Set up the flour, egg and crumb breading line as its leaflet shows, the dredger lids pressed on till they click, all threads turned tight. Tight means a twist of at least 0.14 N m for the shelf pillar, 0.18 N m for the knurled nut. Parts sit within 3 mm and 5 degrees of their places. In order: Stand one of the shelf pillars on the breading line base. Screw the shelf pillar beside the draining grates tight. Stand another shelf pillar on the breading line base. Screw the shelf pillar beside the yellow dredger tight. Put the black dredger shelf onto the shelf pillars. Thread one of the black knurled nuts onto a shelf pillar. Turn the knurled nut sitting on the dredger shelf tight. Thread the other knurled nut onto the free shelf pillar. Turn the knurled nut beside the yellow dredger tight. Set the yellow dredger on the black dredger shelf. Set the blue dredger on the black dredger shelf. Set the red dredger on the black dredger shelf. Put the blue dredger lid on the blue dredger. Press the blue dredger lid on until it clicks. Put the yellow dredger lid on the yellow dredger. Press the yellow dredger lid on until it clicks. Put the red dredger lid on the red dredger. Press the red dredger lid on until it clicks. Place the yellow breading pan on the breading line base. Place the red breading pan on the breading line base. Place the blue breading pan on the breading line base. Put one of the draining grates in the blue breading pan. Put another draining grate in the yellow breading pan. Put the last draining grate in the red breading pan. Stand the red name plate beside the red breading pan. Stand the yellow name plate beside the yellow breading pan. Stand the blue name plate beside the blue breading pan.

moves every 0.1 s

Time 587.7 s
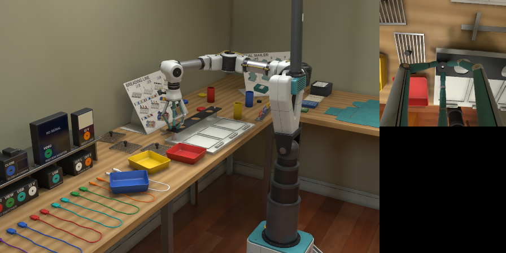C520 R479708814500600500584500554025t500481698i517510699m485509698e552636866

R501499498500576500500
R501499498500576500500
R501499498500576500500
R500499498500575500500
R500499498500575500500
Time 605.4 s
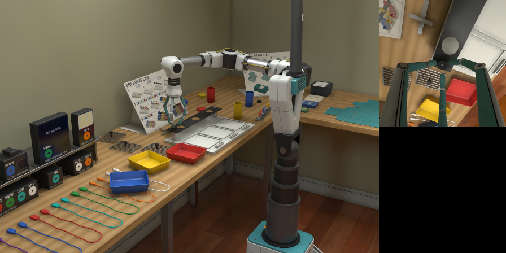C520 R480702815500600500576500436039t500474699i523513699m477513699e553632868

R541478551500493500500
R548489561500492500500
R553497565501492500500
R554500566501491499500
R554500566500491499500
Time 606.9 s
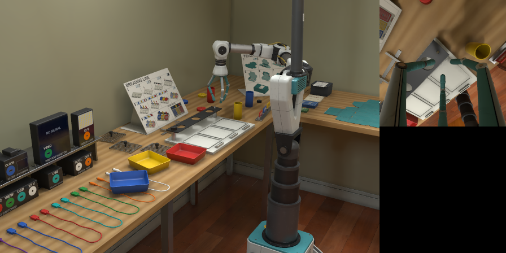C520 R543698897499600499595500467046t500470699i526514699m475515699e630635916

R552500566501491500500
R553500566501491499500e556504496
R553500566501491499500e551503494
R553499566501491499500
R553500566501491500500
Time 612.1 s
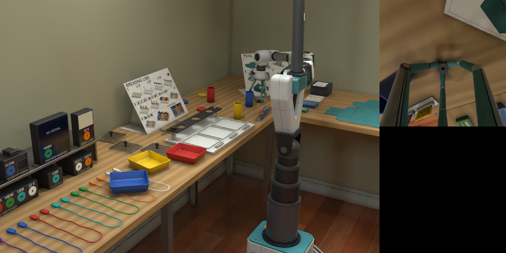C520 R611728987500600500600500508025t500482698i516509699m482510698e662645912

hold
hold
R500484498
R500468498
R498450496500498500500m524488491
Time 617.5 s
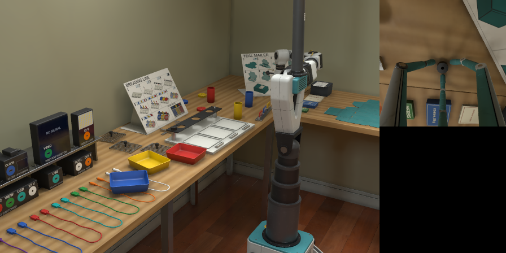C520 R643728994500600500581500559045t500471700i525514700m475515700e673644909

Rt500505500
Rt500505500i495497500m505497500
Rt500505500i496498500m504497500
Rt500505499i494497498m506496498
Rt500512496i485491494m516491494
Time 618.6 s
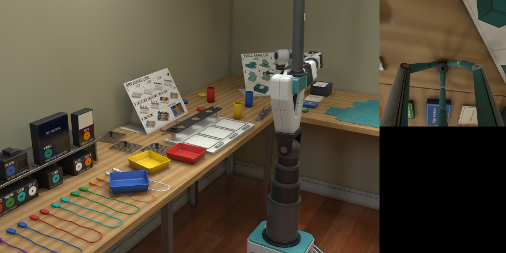C520 R643728994500600500581500559026t500481698i517509699m483510699e673644909

Rm523488491
hold
R500490498
R500477498i476488491m523487491
R499460496
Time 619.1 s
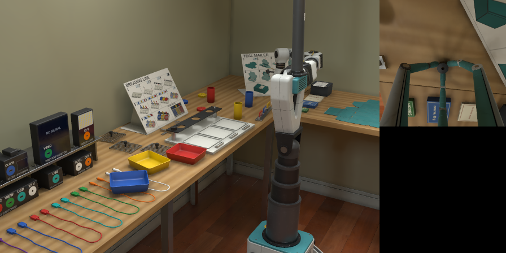C520 R643724994500600500581500559025t500482698i517509699m483510699e673644909

R497446494500498500500
R491439489500495500500
R482437483500490500500
R471443473500484500500
R460452464500478500500
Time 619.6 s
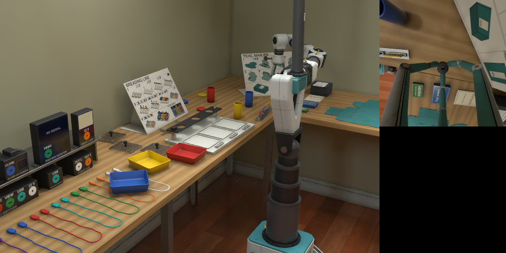C520 R636700988499600500572500569025t500482698i516510699m483510699e676640907

R450466455500472499500
R443479450500468499500
R439490446499466500500
R438495444499465500500
R437498444499465501500
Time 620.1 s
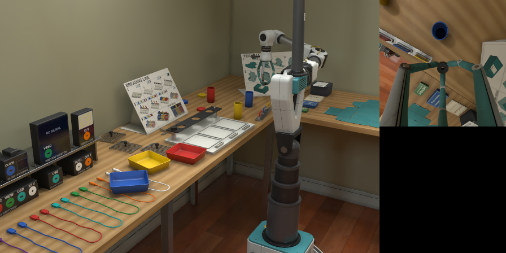C520 R613694968500600501533499594025t500482698i516510699m483510699e677639907

R436499444499465500500
R436499444499465500500i477488491m524488491
R437498444499465500500
R437498444499465501500
R437498444499465501500e467494512
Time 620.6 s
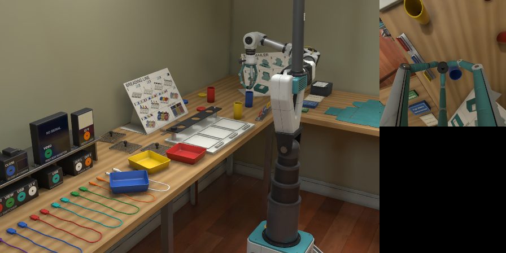C520 R586694945500600501483500598025t500482698i517510699m483510699e668640911

R437499444499465500500e463492511
R437498444500465500500e457489511
R438499444500465500500
R437498445500465501500
R437498445499465501500
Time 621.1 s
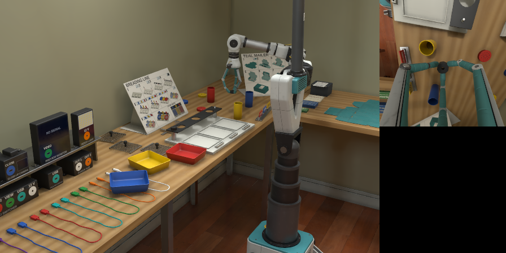C520 R562694924500600501441500581025t500482698i517510699m483510699e649637915

R437498444499465500500
R441503447500466500500
R446510452500470500500
R460518463500477501500
R476524477500486501500t500514496i476489491m525489490
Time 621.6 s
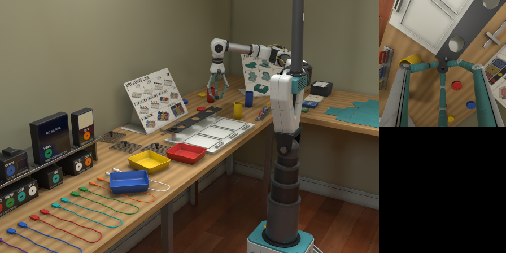C520 R537698902501600500410500543025t500482698i517510699m483510699e625638915

R490523490
hold
hold
R501500499
Rm524489491
hold
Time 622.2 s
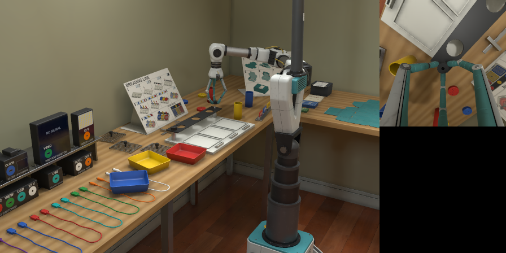C520 R535703901500600500409500540025t500482698i517510699m483510699e623640915

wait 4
R500500498
R500502498
R500504497
R501504497e501499500
R501504497
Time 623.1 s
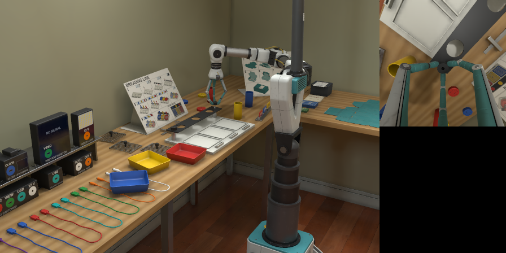C520 R535704901500600500409500541025t500482698i516510699m483510699e623641915

R501504498
R500505498t500513496i476490491
R500505499
R500505499
R501504499
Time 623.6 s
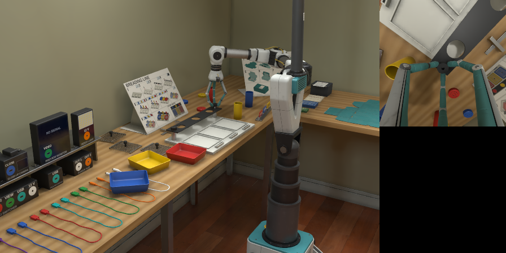C520 R535707901500600500409500540026t500482698i516511699m483510699e623641915

R501505498t500514496i476488491m525488490
R500499499
R500498499i477486490
hold
hold
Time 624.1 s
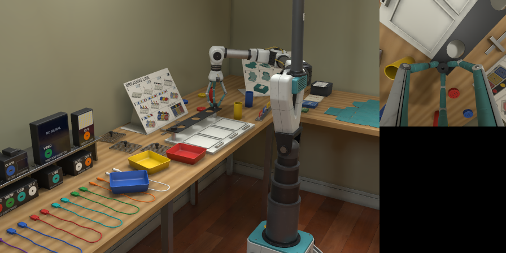C520 R535707901500600500409500541026t500481698i516511699m484510699e623641915

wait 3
R500499499
R499500500
R499501499
Ri477488491m524489491
R499500497
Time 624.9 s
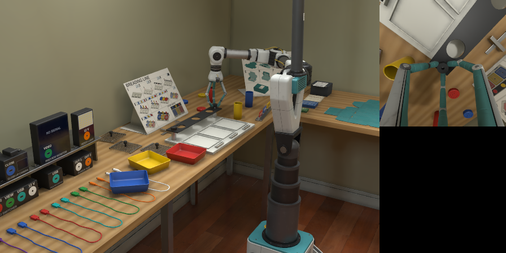C520 R535707901500600500409500541026t500481698i516510699m484510699e623641915

R500499496
R500500496
R501500496
R502500496
R502500496
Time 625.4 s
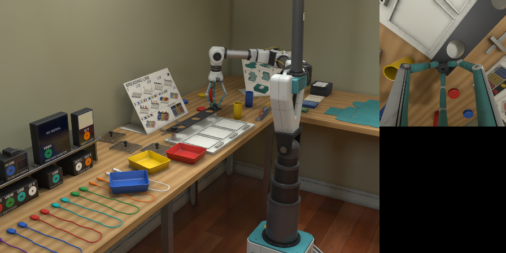C520 R535707901500600501409499541026t500482698i516510699m483511699e623641915

R502500496t500512497i478488492m524489491
R503500497
Rt500510497i479488492m523490491
R503500498i480489492m521490492
Rt500508498i481490493m520490493
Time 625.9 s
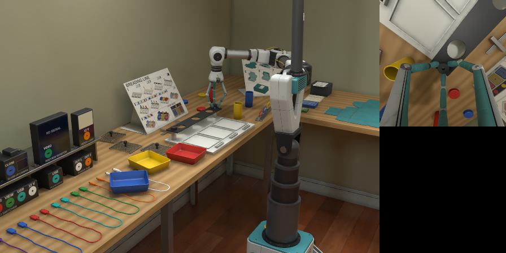C520 R536708901499600501409499541026t500483698i517511699m483512699e624641915

R502500499m519490493
R501500500t500507498i482490493
hold
R500500500t500507498m518491493
R499500499t500508498i481491493m519490493
Rt500509498i480490493
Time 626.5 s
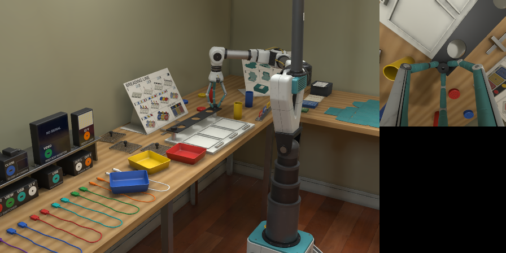C520 R536708901500600500409499540026t500482698i517510699m484511699e623641915

R499500498
hold
R501500497i481491493
R501500497t500509497i482492494m518492494
hold
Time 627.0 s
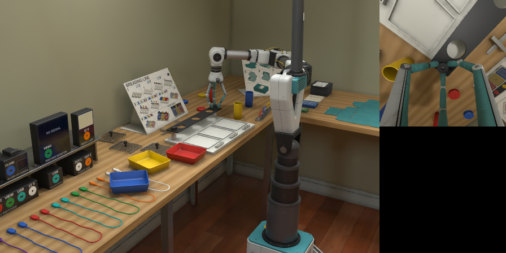C520 R535708901500600500409500541026t500481699i517511699m483511699e623642915

Rt500508498i483492494m517492495
hold
Rt500508498i482490493m518491494
Ri483491494m518492494
R501499498500508500500t500507498i484492494m517492494
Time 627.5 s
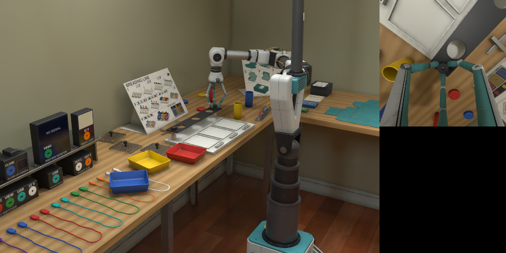C520 R535709901500600500409500541026t500482699i516511699m483511699e623642915

R500499498500530500500
R500500498500552500500
R500500498500567500500
R500499498500571500500
R500498498500572500500e501500500
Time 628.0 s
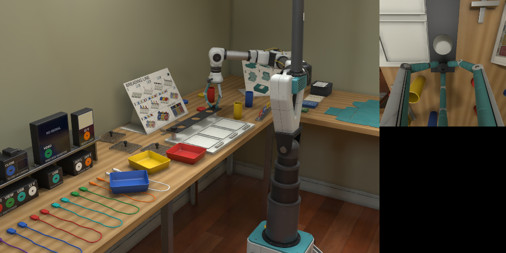C520 R535709901500600500454500589026t500482699i517511699m483511699e623643915

R500498498500573500500
R500499498500573500500
R500499498500573501500
R500499498500573501500
R500499498500573500500i483490494m517491494e501500500
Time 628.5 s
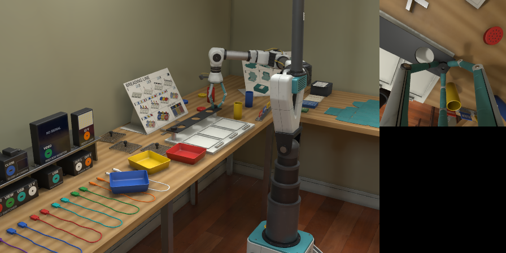C520 R535709901500600500563500578026t500482699i517511699m484511699e623643915

R500498499500573500500
R500498499500572500500
R500498499500573500500
R501499499500573500500t500508498i482492494
R500499499500573500500e503500501
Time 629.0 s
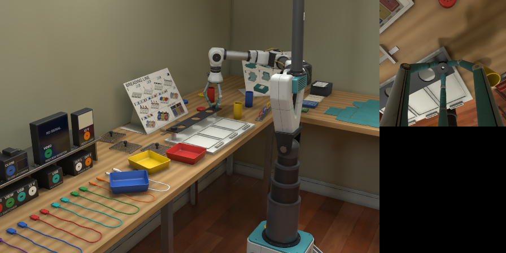C520 R535709901500600500599500484026t500481699i517510699m484511699e623643915

R501499499500573500500
R501498499500573500500
R501498499500573500500i482492494m515492495
R501498499500572500500
R501499499500572500500
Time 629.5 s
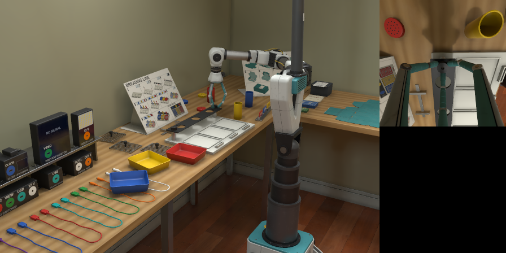C520 R535709901500600500536500407026t500481699i517510699m484510699e623643915

R501499498500572500500e502500500
R501499498500573500500
R501499498500573500500i484492495m515493495
R501499498500573500500
R501499498500573500500
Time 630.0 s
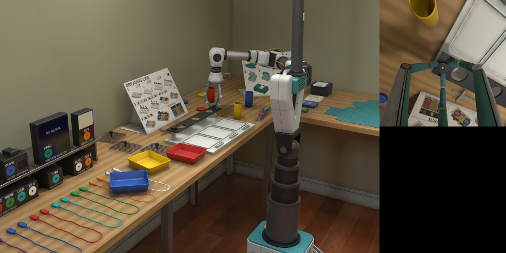C520 R535709901500600500437500423026t500481699i517510699m484510699e623643915

R501499498500564500500t500505499i490496497m509496497e501500500
R501499498500543500500t500501500i498499500m502499500
Rt500499500i501500500m499500500
Rt500498500i501500500m499500500
Rt500497500i502501500m499501500
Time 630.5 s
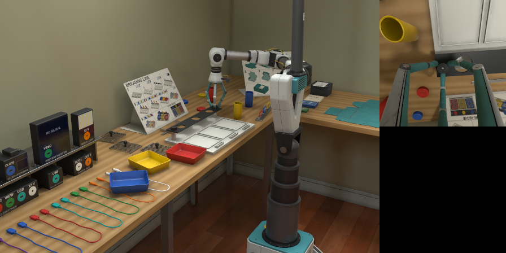C520 R536709901500600500408500461031t500479699i518511699m481511699e623643915

Rt500497500i502501500m499501500
Rt500496500i504502500m496502500
Rt500496500
hold
Ri501500500
R500497498500491500500i501500500
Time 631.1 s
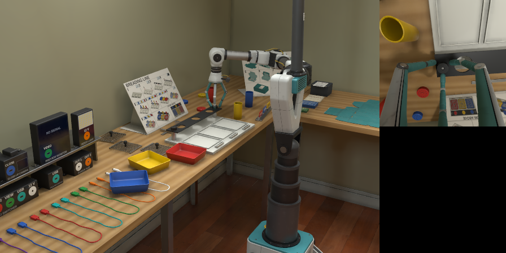C520 R536709901500600500408500461040t500473699i522513699m477514700e623643915

R499495498500469500500
R499493498500446499500
R499494498500432500500
R500497498500426500500
R500499499500425500500e500498500
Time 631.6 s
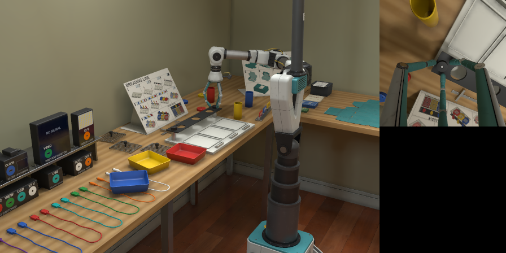C520 R535708901500600500455500411041t500473699i523513699m477514700e623643915

R501499499500425500500
R500498499500425500500
R500498498500425500500
R500499499500424500500
R500499499500424500500
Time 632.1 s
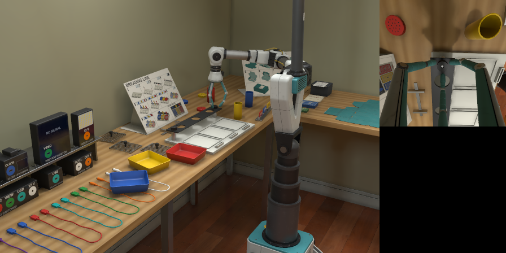C520 R535708901501600500549499413041t500473699i523513699m477514700e622643915

R501499499500425501500
R501498498500425501500e504498501
R501498498500425501500
R500498498500424500500
R500499499500424500500
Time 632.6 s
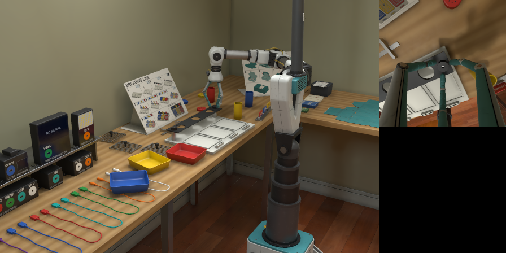C520 R535708901500600500599500514041t500473699i523513699m477514700e623642915

R500499499500425500500
R501499499500425500500
R500498499500425500500e502498500
R500499498500424500500
R500498498500424501500
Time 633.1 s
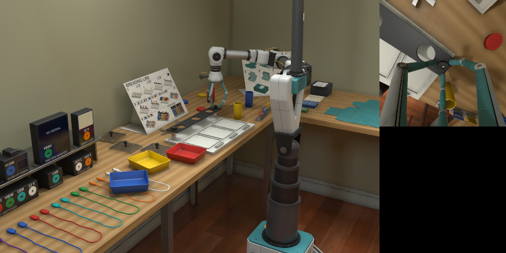C520 R535708901500600500534500594041t500473699i523513699m477514700e622642915

R501499498500425500500
R501499499500425500500
R500499499500425500500
R500499499499424500500t500504500i496498500m504497500e500499500
R500498498499425500500
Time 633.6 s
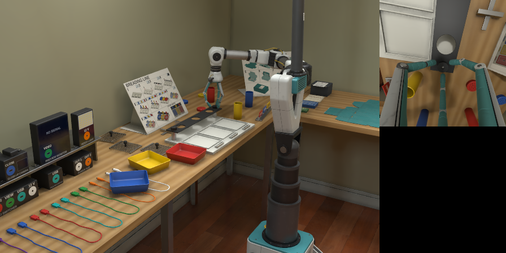C520 R535708901500600500432500574039t500474699i522513699m478513700e623642915

R501498498500434500500t500504500i496498500m504497500
R500498498500456500500t500501500i499500500m501500500
Rt500506498i492495497m509495497
R500499499500493500500t500516495i480488492m521488492
Rt500524491i470482486m532482485
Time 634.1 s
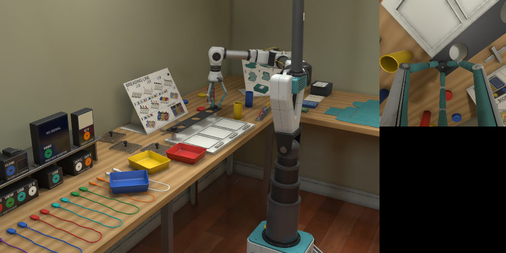C520 R535708901501600499402501522026t500480698i516509698m482510699e622642915

Rt500518494i477487491m526485489
R501499499500502500500t500515496i481489493m523486491
R501501499500520500500t500513496i480490492m524486490
R500502499500543500500t500515495i478489491m526485489
R500502499501563500500
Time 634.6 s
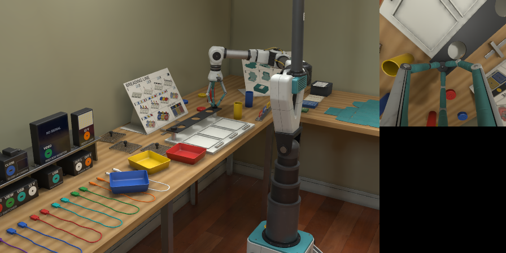C520 R535707901500600499408500539020t500485696i514506697m484511698e623642915

R500502499501573499500t500513496i479490492m523485490e500500500
R500502499501576499500t500512496i479491492
R500502499500577499500m521485491
R500502499500577500500t500511497i480492493m520485492
R500502499501577500500
